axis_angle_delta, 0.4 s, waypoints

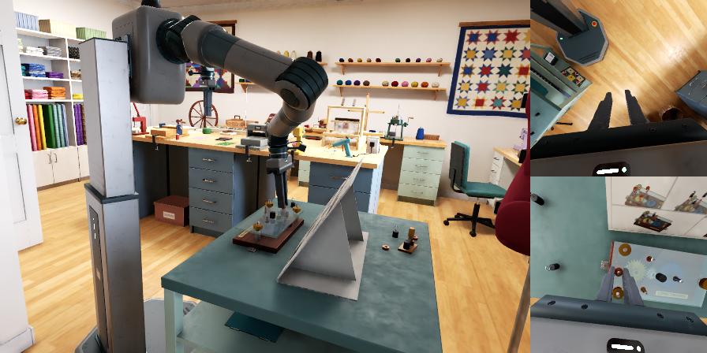R 343 -413 72, 6 -13 -99, -89 -45 0, 19. L 440 279 339, 0 0 -100, 21 98 0, 31. Base. Camera -433 -1224 442, 63 74 -24, 77 -64 4

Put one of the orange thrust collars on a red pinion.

right position: 0.0 -0.1 -0.5; gripper: 3.3
left position: 0.0 0.0 0.0
base: 0.0 0.0 0.0
